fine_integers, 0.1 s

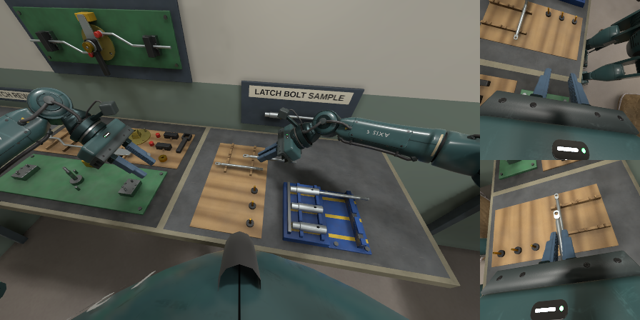R 524 -72 84, 13 72 -68, 99 -17 1, 9. L 420 240 150, -12 -66 -74, -99 17 0, 34. Base. Camera 110 0 494, 70 0 -72, 0 -100 0
52364,-7249,8405,-18980,-16084,-8387,897,41990,23980,14961,16166,-19162,6205,3436,0,0,0

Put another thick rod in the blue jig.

49261,-11443,8305,-18939,-16099,-8333,0,41981,23972,14965,16177,-19172,6193,3436,-5,-2,-1
